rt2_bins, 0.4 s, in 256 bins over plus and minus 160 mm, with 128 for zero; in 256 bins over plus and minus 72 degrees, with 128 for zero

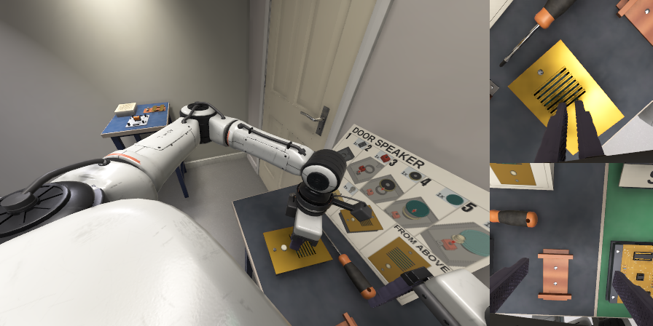R 325 -107 129, 0 0 -100, -51 -86 0, 128. L 377 128 69, 0 0 -100, -88 -47 0, 13. Base. Camera 128 63 517, 53 58 -62, 73 -68 0

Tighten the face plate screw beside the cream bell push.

0 128 128 128 128 128 128 0 99 147 127 128 127 153 229 128 128 128
